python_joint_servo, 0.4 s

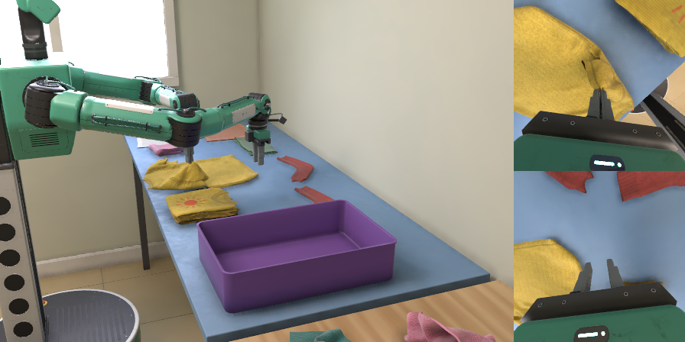R joints 78 20 -77 59 75 -91 33, 754 -154 113, 0 0 -100, 9 -100 0, 29. L joints 75 14 -84 97 75 -94 17, 526 -33 107, 0 0 -100, -91 -42 0, 1. Torso joints 638. Base. Camera 166 -1900 740, 30 89 -34, 95 -32 -2
right.servo_j([1.354, 0.341, -1.341, 1.030, 1.311, -1.597, 0.574])
right.gripper.move(0.029)
left.servo_j([1.306, 0.251, -1.466, 1.701, 1.317, -1.641, 0.294])
left.gripper.move(0.001)
torso.move(0.638)
base.move(0.000, 0.000, 0.000)

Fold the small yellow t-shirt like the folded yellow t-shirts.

left.servo_j([1.320, 0.225, -1.466, 1.712, 1.332, -1.652, 0.422])
left.gripper.move(0.000)
